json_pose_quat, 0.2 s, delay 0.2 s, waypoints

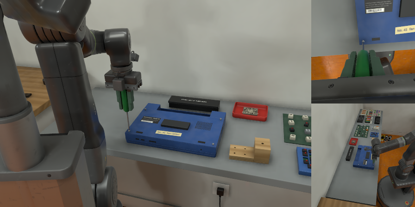R 387 -64 966, 0 0 -100, -32 -95 0, 24. Base. Camera -486 -192 1438, 88 3 -47, 0 -100 -5
{"arm": {"position": [0.387, -0.064, 0.966], "rotation": [0.001, 0.987, -0.164, -0.001], "gripper": 0.024}, "base": [0.000, 0.000, 0.000]}

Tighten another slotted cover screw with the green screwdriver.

{"arm": {"position": [0.387, -0.063, 0.966], "rotation": [0.001, 0.919, -0.394, -0.001], "gripper": 0.000}}
